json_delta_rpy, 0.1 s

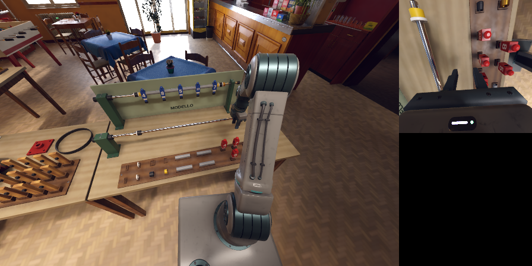R 553 -128 172, 0 0 -100, -99 -13 0, 36. Base. Camera 1 143 765, 65 -6 -76, -9 -100 0

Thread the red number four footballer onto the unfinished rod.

{"arm": {"position": {"x": -14.7, "y": 14.6, "z": -5.6}}}
